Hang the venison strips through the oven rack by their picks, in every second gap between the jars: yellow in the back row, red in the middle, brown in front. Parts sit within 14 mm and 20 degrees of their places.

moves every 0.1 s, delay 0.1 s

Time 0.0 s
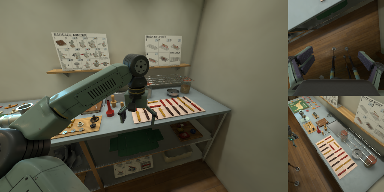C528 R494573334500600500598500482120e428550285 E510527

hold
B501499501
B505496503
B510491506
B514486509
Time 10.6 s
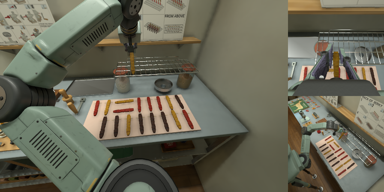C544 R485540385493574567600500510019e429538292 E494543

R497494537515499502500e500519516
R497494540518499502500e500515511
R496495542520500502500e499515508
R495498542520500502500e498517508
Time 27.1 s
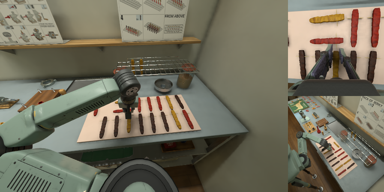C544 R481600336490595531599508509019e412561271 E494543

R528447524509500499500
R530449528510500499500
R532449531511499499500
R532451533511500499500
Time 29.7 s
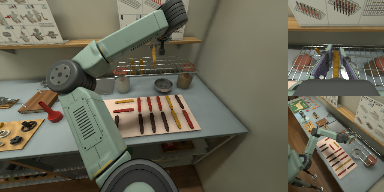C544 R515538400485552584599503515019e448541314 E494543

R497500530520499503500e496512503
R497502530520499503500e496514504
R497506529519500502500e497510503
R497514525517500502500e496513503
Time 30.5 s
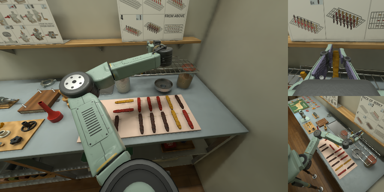C544 R512547422481510598598502519019e446552318 E494543

R500533497481500498500
R501527496482500498500
R500520496485500498500
R500513498490500499500
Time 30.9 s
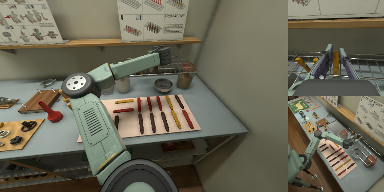C544 R513561421482534592598504518019e447553319 E494543

R500508500494500499500
hold
R500501499499500500500
hold
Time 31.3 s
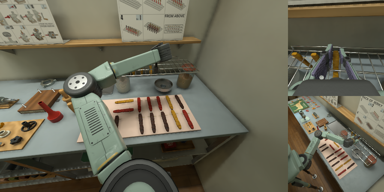C544 R513565421483544588598505517019e447553320 E494543

hold
R500500500500500500518
hold
hold
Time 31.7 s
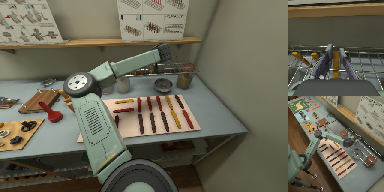C544 R513565420483545588598505517021e447553320 E494543

hold
hold
hold
R500499498
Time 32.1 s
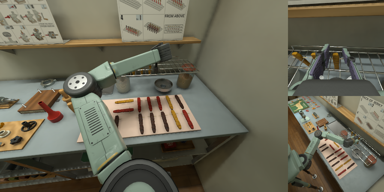C544 R513565420483545588598505517037e447553320 E494543

R502492489497500500500e500497499
R505485475494500499500
R509484459491500499500
R513487446487500499500
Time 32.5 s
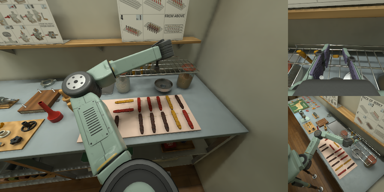C544 R514562415483548586598505517037e447551319 E494543

R518494439485500498500e503486496
R521502438483500497500
R523512441481500498500
R527520444480500498500
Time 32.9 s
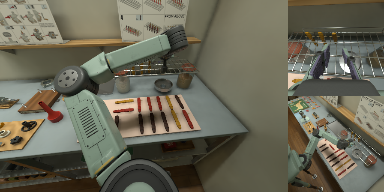C544 R520559390485565574599505515037e447545317 E494543

R531532455478500497500
R533544466476500496500e521501514
R529553484477500497500
R524556497480500497500
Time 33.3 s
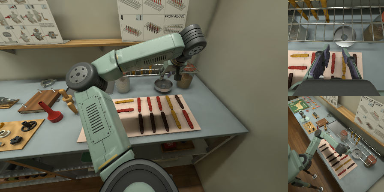C544 R533573370488585551599506513037e455544321 E494543

R519559508482500497500e515523517
R511552514486500497500e510515510
R506539513491500498500
R502526510495500499500
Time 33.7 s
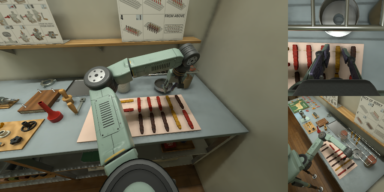C544 R541597372491596526599506511037e462552328 E494543

R501514506
hold
hold
hold
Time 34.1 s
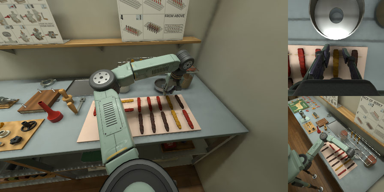C544 R542604375492597522599506511037e463555329 E494543

R500500501
hold
hold
hold
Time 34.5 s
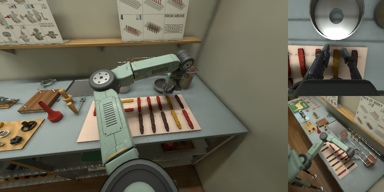C544 R542604375492597522599506511037e463555329 E494543

hold
hold
hold
R500507500498501498500
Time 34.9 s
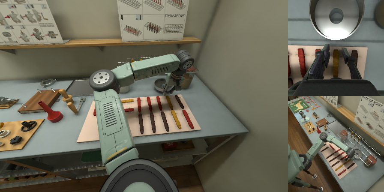C544 R542604375492597522599506511037e463555329 E494543

R499514500497502497500
R499514500
R500509500
R500505500
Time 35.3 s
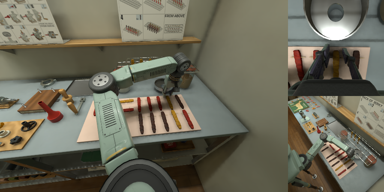C544 R542608375495598520600503509037e461559329 E494543

hold
hold
hold
R500500500500500500473
hold
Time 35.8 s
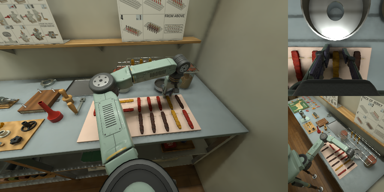C544 R541609375495598520600503509037e461559329 E494543

hold
hold
hold
hold
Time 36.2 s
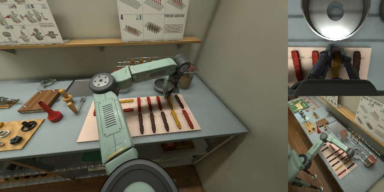C544 R541609375495598520600503509021e461559329 E494543

hold
hold
R501492497
R503479492502500500500
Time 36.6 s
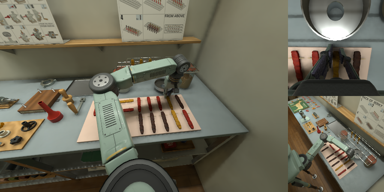C544 R541609375495598520600503509019e461559329 E494543

R506463488506500501500
R511448487509500501500
R516440489510500501500
R520439494511499500500
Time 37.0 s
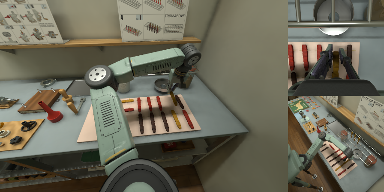C544 R545591370494595529600503509019e462550327 E494543

R522438500513499500500
R522439505514500501500
R522440512515500501500e526472494
R522441520515500500500e529485501
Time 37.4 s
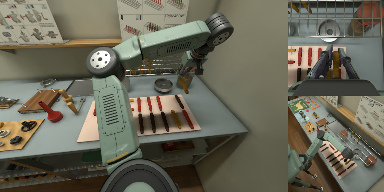C544 R554564371493588547599502511019e471535324 E494543

R518448529514500500500e528491502
R513459537512500501500e526498504
R508469539510500501500e522504507
R504483533507500500500e514505506
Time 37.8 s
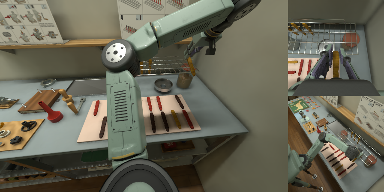C544 R562543384493578562599500511019e484530324 E494543

R501493521505500500500
R500498511
hold
hold
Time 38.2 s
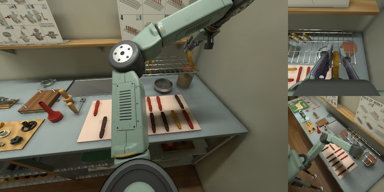C544 R563539391493574567599500511019e488531326 E494543

R499501500
hold
hold
hold
R499498511506500501500
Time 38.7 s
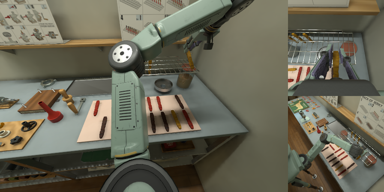C544 R562540391493574567599500511019e488531326 E494543

R498495523513500503500e499507504
R497495530517500504500e499513507
R497496533519499504500e498517509
R496495534520499503500e497518509
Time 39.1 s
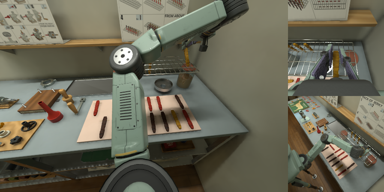C544 R561538401489560579599502512019e488534327 E494543

R496497535521500503500e495515507
R496500534520500503500e493512505
R496502534521500503500
R496507533521500503500
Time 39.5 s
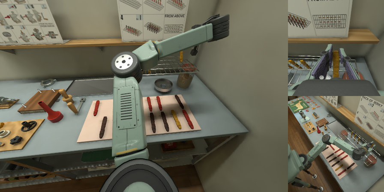C544 R560537417486533593599503514019e486540330 E494543

R497513529518500502500
R497526520508500501500e497512504
R499538508496501500500e497510503
R499540501487500498500e500510504
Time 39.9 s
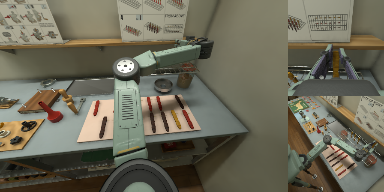C544 R559546427485516598599503514019e485545332 E494543

R500536499482500497500e502509504
R501530497483500498500e503508503
R500526496486500499500
R500520497490500499500
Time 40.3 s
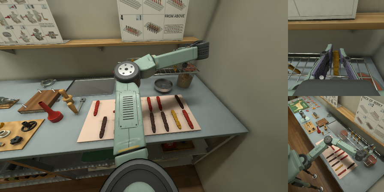C544 R559561426487539591599503513019e485549334 E494543

R500512498494500499500
R500505499497500499500
hold
R500500500
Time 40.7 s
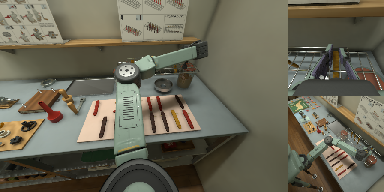C544 R559565426487546588599503513019e485551334 E494543

hold
R500500499500500500519
hold
R500500500
hold
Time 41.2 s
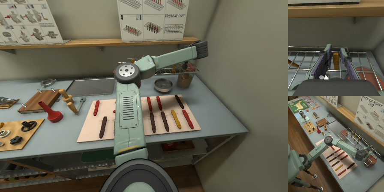C544 R559565425487546588599503513029e485551334 E494543

hold
hold
R500499498499500500500
R501492488496500500500
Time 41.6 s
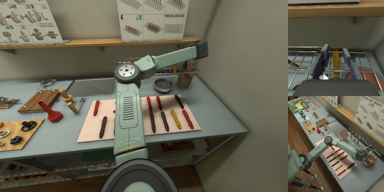C544 R559565425487546588599503513038e485551334 E494543

R501485475493500499500
R501483458490500499500
R501487445486500498500e493487494
R500493438484500497500e493492496
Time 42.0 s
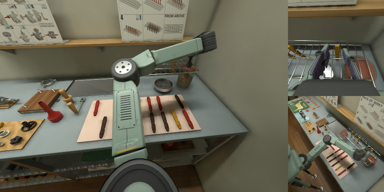C544 R559560411488556582599503512038e484546333 E494543

R498500437483499498500e492494496
R495506435482499498500e492497497
R494510436481499497500e489494495
R491517438480499497500e485493493
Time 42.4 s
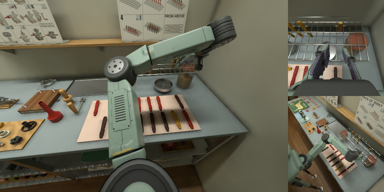C544 R558560384491575566599502512038e480544331 E494543

R488523440478499497500e480492491
R485533445476499497500e476498491
R483540451476499496500e473504492
R482548462476499496500e473519498
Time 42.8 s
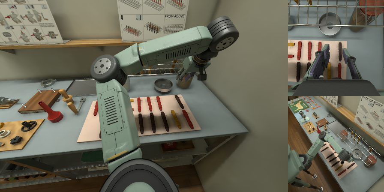C544 R552571359494592540599501512038e471541327 E494543

R482554470477499497500e473520497
R486556478479499497500e478523498
R490552485483499497500
R493541491488499498500
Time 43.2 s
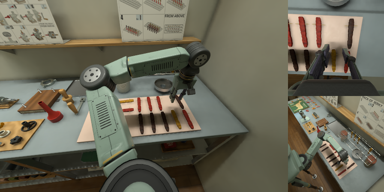C544 R545594347499599510599500513038e460549326 E494543

R496529495492500499500
R498514498
R499505500498500500500
hold
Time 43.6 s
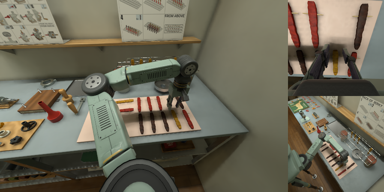C544 R544604345500600500599500513038e457558327 E494543

hold
hold
hold
hold
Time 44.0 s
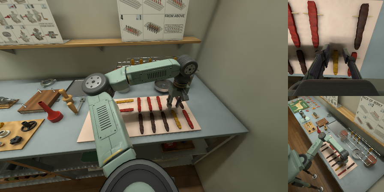C544 R544604345500600499599500513038e457558327 E494543

hold
hold
R500507496
R499513493501499500500
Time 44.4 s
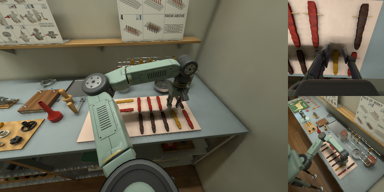C544 R544605345500600500599500513038e457558327 E494543

R499513495
R500510498
R500506499
hold
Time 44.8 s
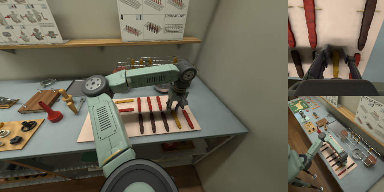C544 R544610343500600500599500514038e456560327 E494543

hold
hold
R500500500500500500473
hold
hold
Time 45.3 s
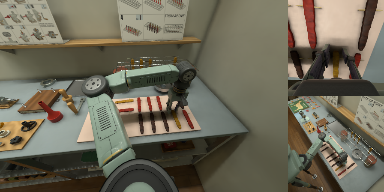C544 R544610343500600500599500514034e455561327 E494543

hold
hold
hold
R500493501501500500500
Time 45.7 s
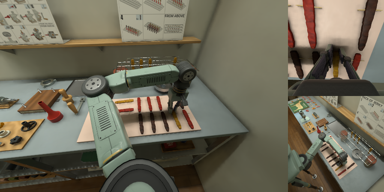C544 R544610343500600500599500514020e455561327 E494543

R500480502503500500500
R501465505507500501500
R502453509510500502500
R504445514513501502500
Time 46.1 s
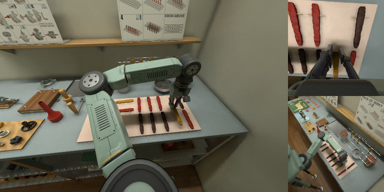C544 R544599345499600508599500514019e456555326 E494543

R504443519515501502500
R504445523515501502500
R504447527516501502500
R504447530517501502500
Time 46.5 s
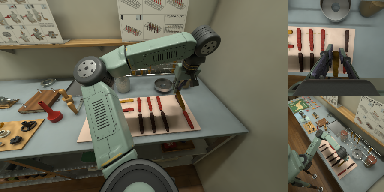C544 R546574354497596529599499512019e460541322 E494543

R504450532517501502500
R504450536517500502500
R503454540516500502500e515492502
R500462542515501502500e514501507
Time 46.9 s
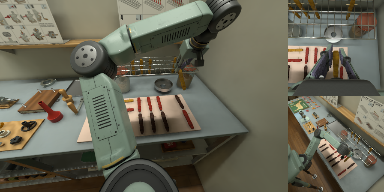C544 R547552369494586551599500512019e466529319 E494543

R499471544513501502500e512501506
R499478539510500502500e511505508
R499487530507500501500e509509509
R499495519505500500500
